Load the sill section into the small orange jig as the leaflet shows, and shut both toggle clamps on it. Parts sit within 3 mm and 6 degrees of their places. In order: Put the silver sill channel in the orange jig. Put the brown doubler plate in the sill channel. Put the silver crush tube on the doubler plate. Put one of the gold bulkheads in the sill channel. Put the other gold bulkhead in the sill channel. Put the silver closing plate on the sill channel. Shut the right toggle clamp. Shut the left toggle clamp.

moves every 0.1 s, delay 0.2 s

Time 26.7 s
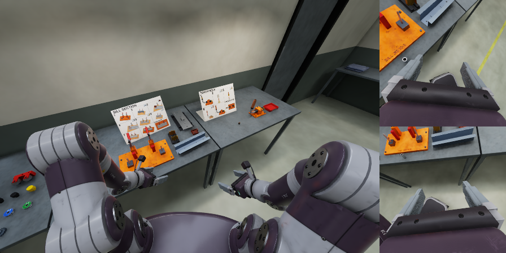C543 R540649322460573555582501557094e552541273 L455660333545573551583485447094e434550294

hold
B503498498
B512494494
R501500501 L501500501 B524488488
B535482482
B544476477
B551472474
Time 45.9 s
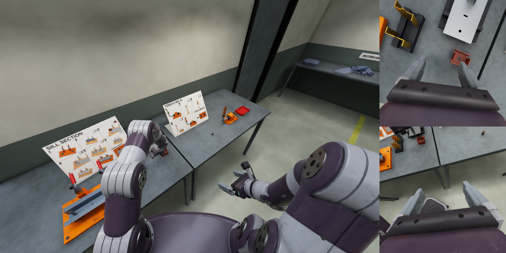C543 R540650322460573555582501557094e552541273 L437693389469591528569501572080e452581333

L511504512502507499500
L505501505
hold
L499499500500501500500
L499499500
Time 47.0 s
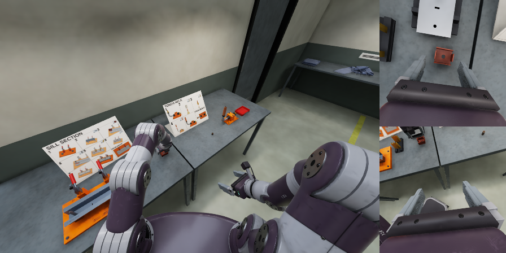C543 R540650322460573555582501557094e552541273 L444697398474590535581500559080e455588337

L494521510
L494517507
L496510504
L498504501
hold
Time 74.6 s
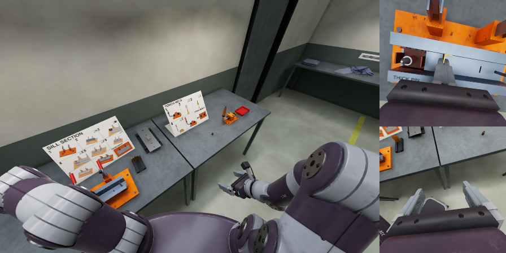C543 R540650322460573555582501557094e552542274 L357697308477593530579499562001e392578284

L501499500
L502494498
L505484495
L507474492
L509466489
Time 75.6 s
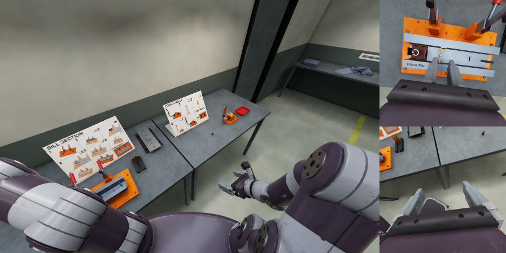C543 R540650322460573555582501557094e552542274 L363679306479592532583500556026e399561280

L524463523500524499500
L519471517499519499500
L513480511500513499500
L507489506500508499500
L503495502
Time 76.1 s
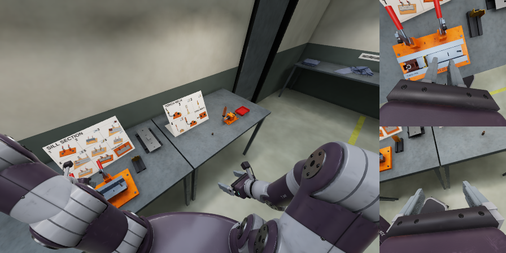C543 R540650322460573555582501557094e552542274 L374658318493593536599500517026e411545282

hold
hold
hold
B504501500
B514505500
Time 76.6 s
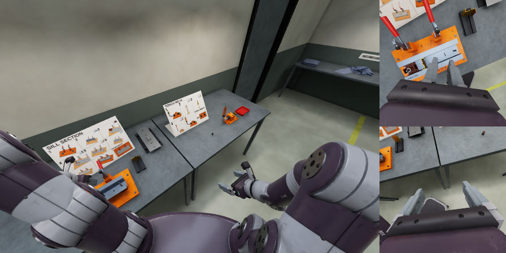C543 R540650322460573555582501557094e552542274 L376655319497593537599499510026e412544282

B529511499
B542515499
B550518499
B552519499
B549518499
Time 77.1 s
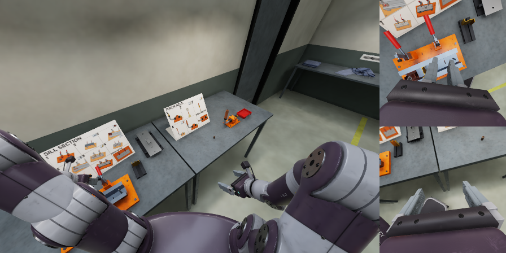C542 R540650323460573556582501557094e553542273 L376655320497593537599500510026e413544281

B540515500
B527510500
B512504500
hold
hold
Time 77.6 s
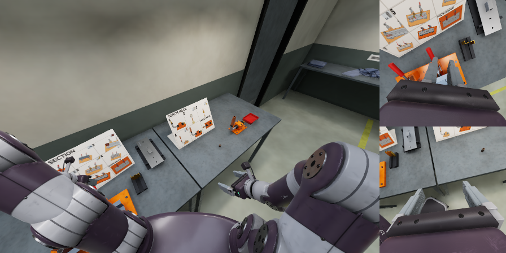C543 R540650321460574555582501557094e553542271 L376656318497593536599499510026e414543278

hold
hold
hold
hold
hold
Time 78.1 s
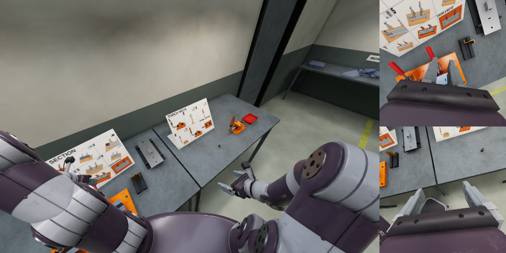C543 R540650322460573555582501557094e552542274 L376655319497593537599499510026e412544282

hold
hold
hold
L506503506500506500500
L513508513500513500500
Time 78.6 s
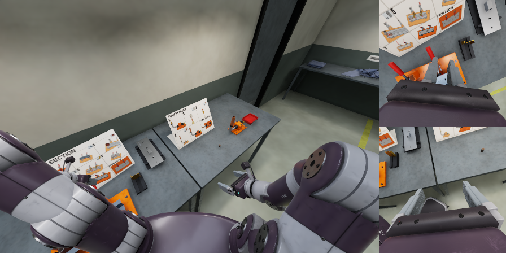C543 R540650322460573555582501557094e552542274 L376655319497593537599499510026e412544282

L521515521500521500500
L527522527500527501500
L529531530500531501500
L530538530500532500500
L529542529500533500500
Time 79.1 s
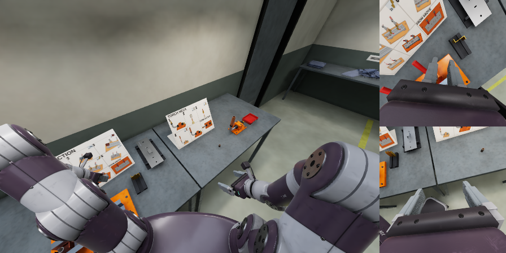C543 R540650322460573555582501557094e552542274 L385663329508593535597500477026e409548289

L528543528500532500500
L525541524500529500500
L522536521501525501500
L516526515501518501500
L510515508501510500500
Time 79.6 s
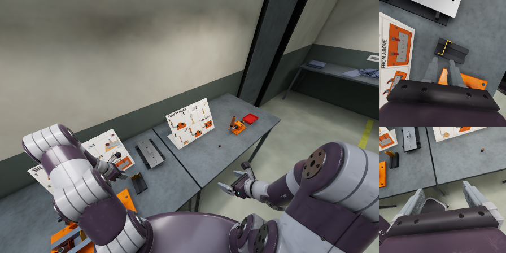C543 R540650322460573555582501557094e552542273 L399686343526594524569499428026e403566308

L505506503501505500500
hold
hold
hold
hold
